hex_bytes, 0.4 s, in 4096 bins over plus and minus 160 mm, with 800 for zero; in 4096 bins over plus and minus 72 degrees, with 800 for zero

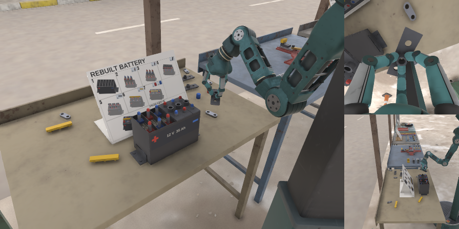R 181 486 851, 0 100 0, 95 0 -31, 15, tips 0 -15 151, 14 8 152, -14 8 151. Base. Camera 664, 0 57 82, 100 -1 0

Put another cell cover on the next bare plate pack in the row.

5A55DD6428027F9639D878007CC8338408278597CC81A84D800800800
